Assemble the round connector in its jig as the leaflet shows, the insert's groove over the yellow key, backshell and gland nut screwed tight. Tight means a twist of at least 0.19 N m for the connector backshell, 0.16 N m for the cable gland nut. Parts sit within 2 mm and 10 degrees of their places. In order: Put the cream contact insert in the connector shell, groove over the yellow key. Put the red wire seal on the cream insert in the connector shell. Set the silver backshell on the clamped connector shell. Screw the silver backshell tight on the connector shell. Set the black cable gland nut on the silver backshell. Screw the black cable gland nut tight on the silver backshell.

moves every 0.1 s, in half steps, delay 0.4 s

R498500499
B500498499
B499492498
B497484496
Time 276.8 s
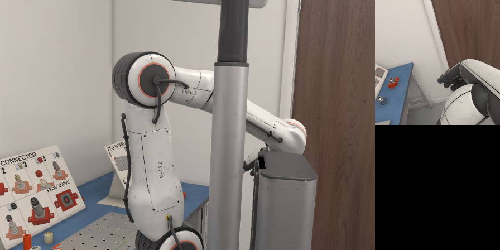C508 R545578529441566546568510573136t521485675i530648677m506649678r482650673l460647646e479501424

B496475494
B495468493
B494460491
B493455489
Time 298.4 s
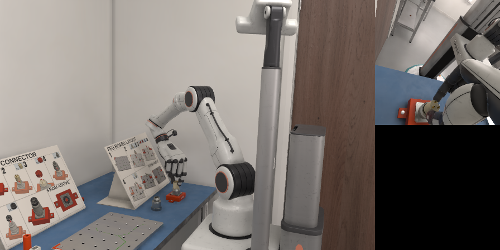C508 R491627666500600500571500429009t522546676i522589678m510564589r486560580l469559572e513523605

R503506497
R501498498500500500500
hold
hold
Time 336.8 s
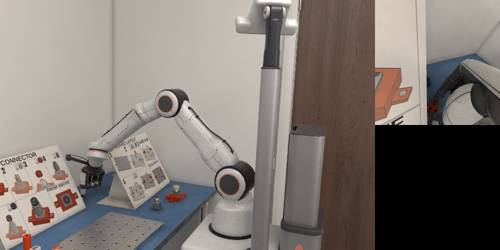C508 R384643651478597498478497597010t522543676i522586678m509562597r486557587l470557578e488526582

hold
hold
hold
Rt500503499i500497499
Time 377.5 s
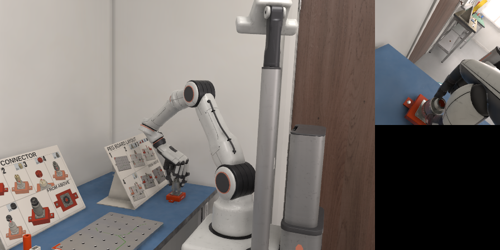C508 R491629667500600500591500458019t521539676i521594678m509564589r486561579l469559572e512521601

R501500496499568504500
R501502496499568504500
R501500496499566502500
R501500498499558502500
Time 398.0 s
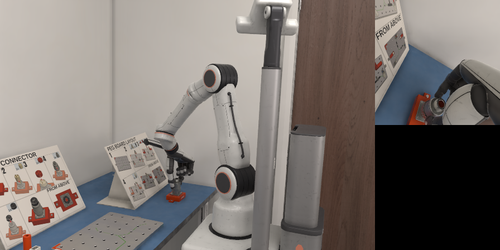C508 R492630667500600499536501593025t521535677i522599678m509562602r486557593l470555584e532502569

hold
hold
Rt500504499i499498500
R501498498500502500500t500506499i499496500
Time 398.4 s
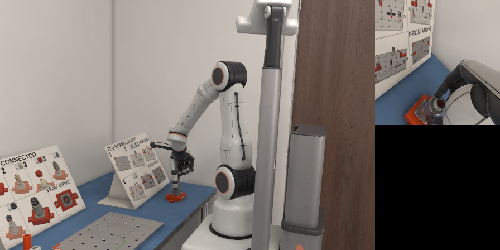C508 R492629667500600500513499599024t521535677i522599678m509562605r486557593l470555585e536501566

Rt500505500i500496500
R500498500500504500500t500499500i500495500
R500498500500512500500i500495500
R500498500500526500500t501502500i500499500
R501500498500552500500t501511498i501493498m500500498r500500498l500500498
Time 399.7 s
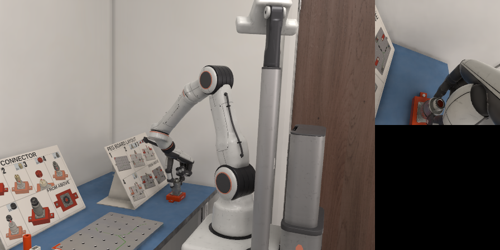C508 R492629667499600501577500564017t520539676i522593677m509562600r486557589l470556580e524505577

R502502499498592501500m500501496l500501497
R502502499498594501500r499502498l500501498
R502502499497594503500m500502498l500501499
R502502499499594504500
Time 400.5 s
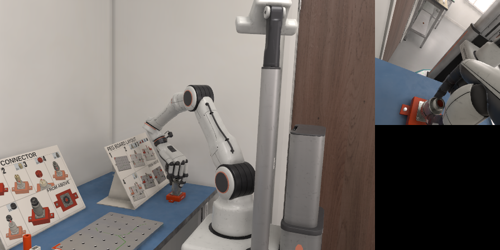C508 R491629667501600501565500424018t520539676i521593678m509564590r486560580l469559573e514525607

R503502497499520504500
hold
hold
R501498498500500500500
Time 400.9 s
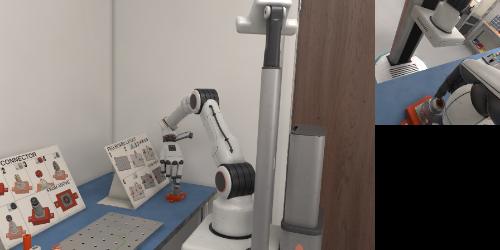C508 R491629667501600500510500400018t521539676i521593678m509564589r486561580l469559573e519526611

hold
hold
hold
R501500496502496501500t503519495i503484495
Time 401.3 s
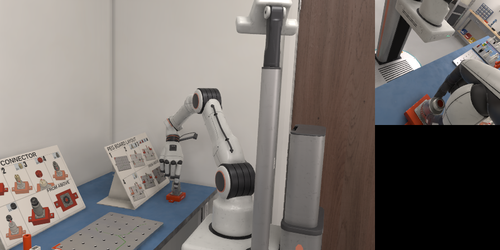C508 R491629667500600500501500400018t521539676i521593678m509564589r486561580l469559573e521526612

R501502496501490502500t501508498i501493498
R503502497501468502500t499500500i500501500
R503502497500444500500t499499500
R501502496501420498500t500499500i500502500
R501500498501404498500t500499500i500502500
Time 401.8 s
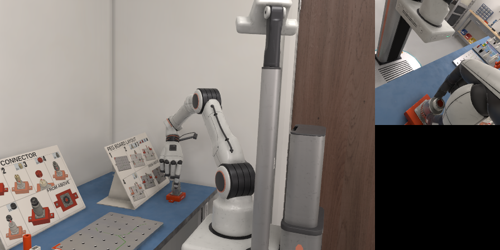C508 R491629667500600500502500400019t521539676i522593678m509564589r486561580l469559573e521526612

R501496498501398496500t500498500i500503500
R501496498501396496500i500502500
R499496498501396496500
R500496500501396496500m500498506r500497504l500499502
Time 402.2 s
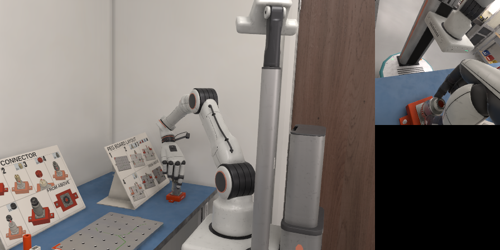C508 R491630667498600500549501413023t521536677i521595678m509564589r486561580l469559573e515525607

R500496500502396499500m500497510r500496505l501497508
R501496498502396499500m500498511r500498509l500499506
R501496498502394499500i500501500m500500508r500499505l500499503
R501496498502396499500m499502505r500500503l501500502
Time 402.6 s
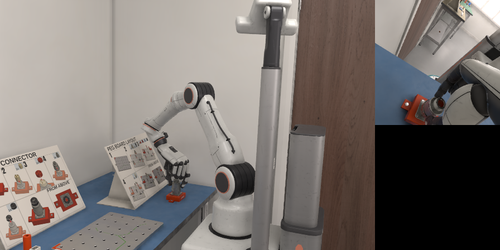C508 R491630667499600499597501474025t521534677i521598678m509564589r486561580l469559573e513516595

R501496498502398499500m499500503r500500503l501500502
R501496498502398499500m500500503r500500503l501500502
R501496498502402501500m500500502r500500503l500500502
R501496498501414502500r500500503l500500502
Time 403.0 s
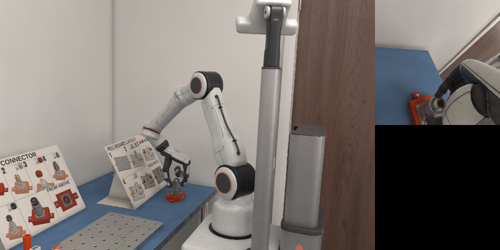C508 R492630667499600499586501551025t521534677i521599678m509561602r486557588l469557579e523506579

R502496499501446502500l500500502
R502496499
Rl501499501
hold
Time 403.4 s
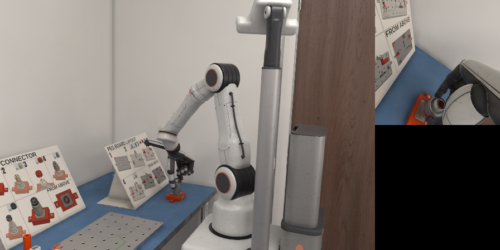C508 R492630667501600499528501596025t521534677i522599678m509562605r486557592l469557582e535501567

R500498500502500501500t500503500i500499500l501499501
Rt500505500i500496500
R499498498502502501500t500505500
Rt500499500i500496500
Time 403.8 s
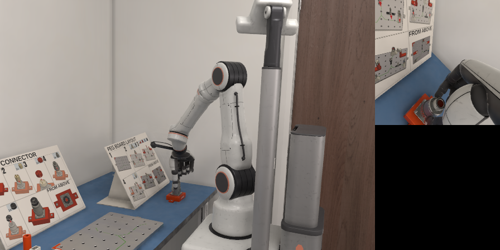C508 R492629667500600499512501599025t521534677i522599678m509562605r486557594l469556584e536501566

R500498500500504500500t500499500i499496500
R500500500500514500500
R500500500500526500500t501505499i500497499
R501500498500552500500t502514497i502490497m500500497r500500497l500501497
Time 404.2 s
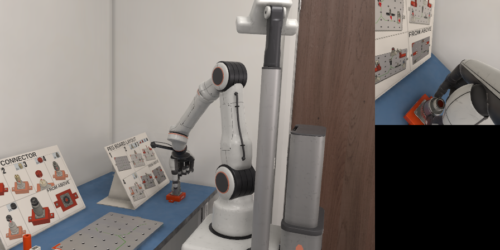C508 R492629667500600501513499599021t521537677i522597678m509562605r486557594l470555585e536501565

R501500498500576500500t502521495i503483495m500500495r500500496l501500496
R498500499500588500500t502521495i502481495r500500496l501501496
R498500499498592499500m500500495r500500496l501501496
R498500499498594499500t504521495m500500496r500500496
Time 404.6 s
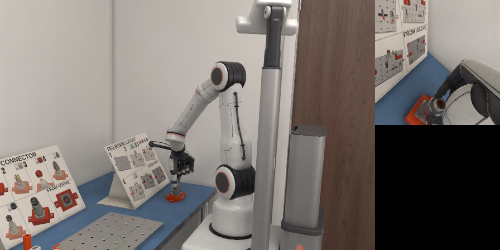C508 R492629667499600501524499597021t521536677i521595678m509562605r486557594l470555585e535501567

R500500500498594501500m500500496r499500496l500501497
R501500498498596501500m500500496r499501496l500501497
R501502498498594501500m500500496r500501496l500501497
R501502498498594501500t503520494m500500496r500501496l500501497
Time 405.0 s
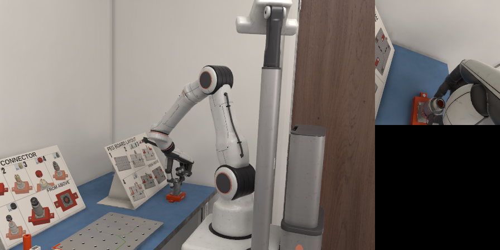C508 R491629667499600502583500556017t520539676i522594677m509562598r486557588l471557579e521507580

R501502498498596501500m500501496r500501497l500501497
R501502498497596503500
R501502496497594503500m500502498r499502498
R501502496499594504500
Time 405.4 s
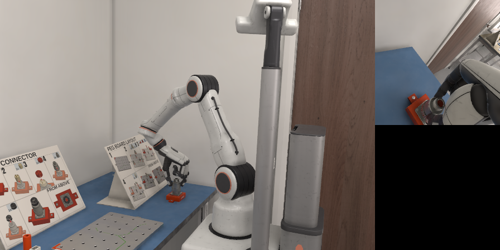C508 R491629667500600502600500496017t521540677i521594678m509562594r486558584l470558575e514514591

R501502496499594504500
R501502498499596504500i503482495r500502499
R501502498500586506500
R501502496500552506500
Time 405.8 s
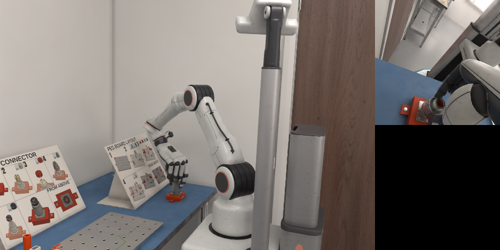C508 R491629667501600501565500424018t521539676i521593677m509564589r486559580l469559573e514525607

R501502496501518504500
hold
hold
R501498498500500500500
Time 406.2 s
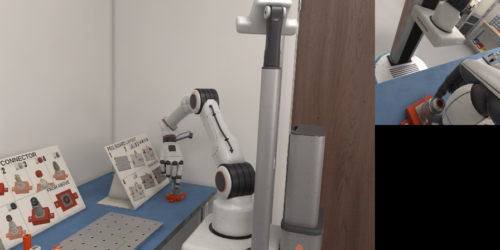C508 R491629667501600501510500400019t521539676i522593677m509564589r486561579l469559572e519526611

hold
hold
hold
R501500498501498502500t503518495i502485496
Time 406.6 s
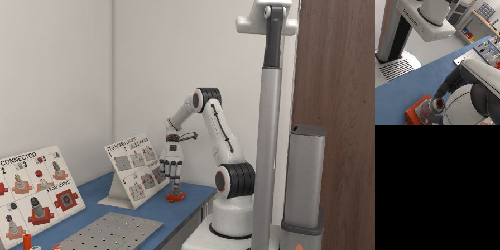C508 R491629667500600501501501400019t521538676i522592677m509564589r486561579l469559572e521526611

R501502498501490502500t501508499i501494499
R501502496500468500500t500499500i500501500
R501502498500444500500t499499500i500501500
R501502498501422498500t499499500i500502500
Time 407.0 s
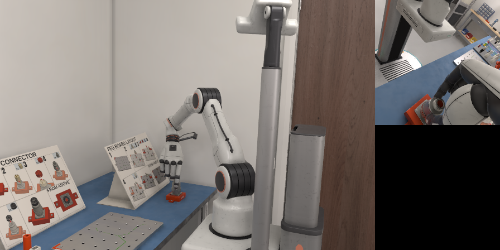C508 R491629667501600500502500400019t521539676i522593677m509564589r486561579l469559572e521526611

R501500498501404496500t499499500i500501500
R501496498501396496500i500501500
R501496498501396496500
R501496498501394496500
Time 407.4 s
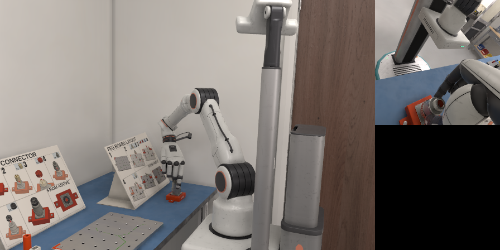C508 R491630667499600500540501408022t521536677i522595678m509564589r486561579l469559572e516526609

R500496500501396496500t500499500m500499502r500499502l500499502
R500496500503398497500
R500496500502396499500
R501494498502396499500m500500502r500500501
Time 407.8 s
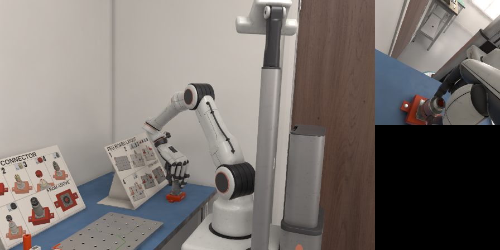C508 R491630666499600500590501456024t521535677i522596678m509564589r486561579l469559572e513521602

R501494498502394499500
R501496498502398499500m500499504r500499503l501500502
R501498498502400499500i500501500m500499507r500498506l501497504
R501498498502402501500m500500503r500498507l501498504
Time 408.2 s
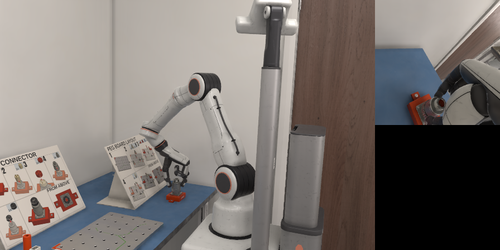C508 R491630667499600500595501533024t521535677i522597678m509563591r486560582l469558574e517511587

R502496499502414501500m500500503r500499507l501498504
R503496497504446501500i499501500m500500503r500499504l501499503
Rr500500503
R500496500501498502500m500500503r500500502l500500503
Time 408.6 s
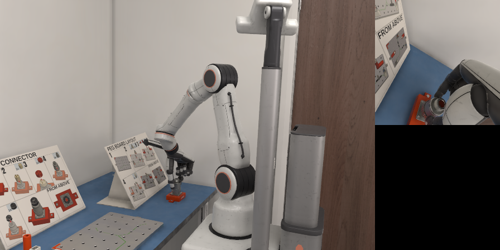C508 R491630667500600499545501590024t521535677i522597678m509562597r486558586l469556578e529503572

R500498500m499500503
Rm499500503
Rm500500503r500500501l501501502
Rm500500503
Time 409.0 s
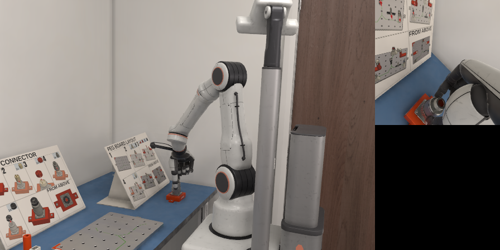C508 R492630667500600500513500599025t521535677i521599678m509562600r486557592l470555581e536501566

R500498500t501505500i500496500
hold
Rt500505500i500496500
R500498500500502500500t500499500i500496500
R500498500500508500500i500496500
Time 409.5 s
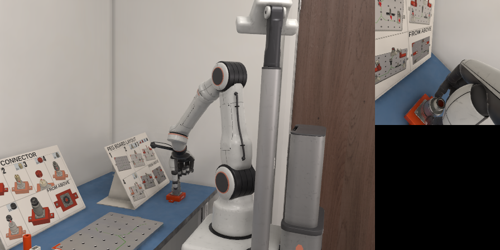C508 R492630667500600500513500599024t521535677i521599678m509561604r486557594l470556585e536501566

R500500500500518500500t501507498r500500499
R500500500500540500500t502520495i502486496m500500497r500500496l500500497
R501500498500570500500t503527493i503478493m500500495
R500498500500592500500t503528492i503476492r500500496l501500496
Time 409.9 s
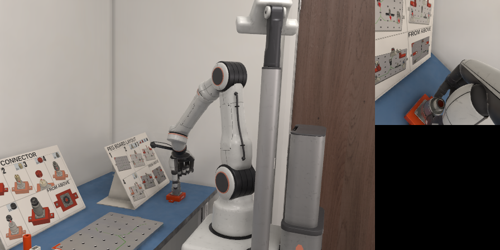C508 R492629667499600500516500599021t521536677i522595678m509561605r486557594l470556585e536501566

R498498499498600499500t504531491i503473491m500500495r500500496l501501496
R498500499498602499500t505532490i504472491m500500496r500500496
R500500500498602499500m500500496r499501496l501501497
R499500498498588499500m500500496r499501496l500501497
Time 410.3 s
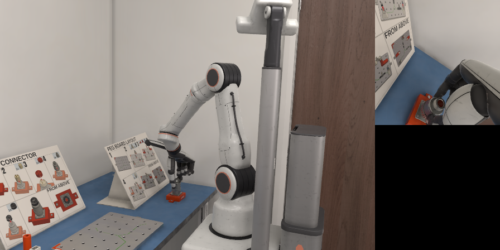C508 R492629667499600501560500580018t520539676i522593678m509562600r486557590l470556581e528503573

R499500498498558499500m500500496r500501496l500501497
R501500498498540499500i504471490m500500496r500501496l500501497
R501500498498534501500m500501496r500501497l500501497
R501500498498532501500
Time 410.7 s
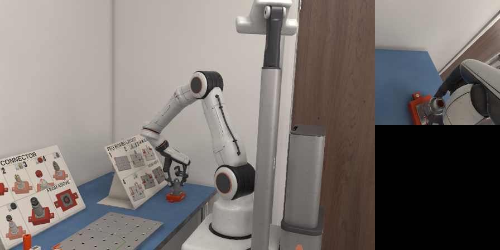C508 R491629667500600501598500518017t520540676i522594678m509562595r486558585l470557577e516511587

R501500498498534501500m500502498r499502498l500501498
R501500498499540502500
R501500498500552500500
R501500498500556500500
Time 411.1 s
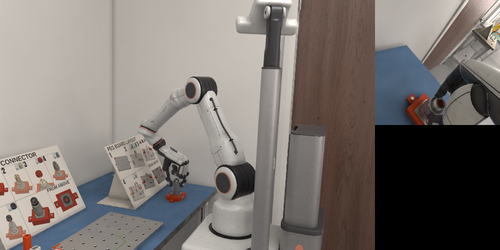C508 R491629667500600501599500490017t520540676i521594678m509563590r486559581l469559573e513516593

R501500498499550502500
R501500498499548502500
R501500496499548502500
R501500496499546502500
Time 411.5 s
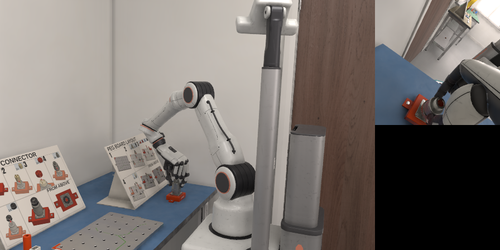C508 R491629667501600501591500459018t521540676i521594678m509564589r486560579l469560572e512519598

R501500498499546502500
R501500498499548502500t509531491i505473491r500501500
R501500496499548502500
R501500498501548502500
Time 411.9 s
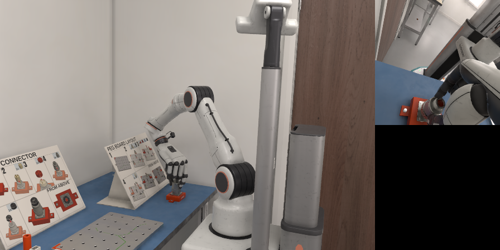C508 R491629667501600500570500429017t518540676i521593678m509564589r486560579l469560572e512524605

R501500498501548502500t513530491
R501500498499548502500
R501500498501548502500
R504500499501538502500t516530491
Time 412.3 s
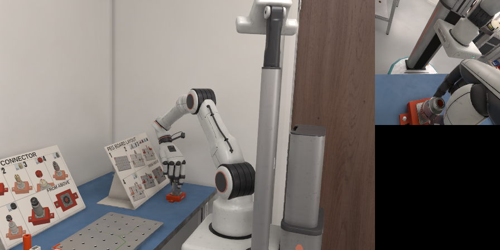C508 R491629667501600500540500409017t515540676i524593678m509564589r486561580l469560572e515526609

R509498498499518502500
hold
R509500498502502501500t517530490i502475491
hold
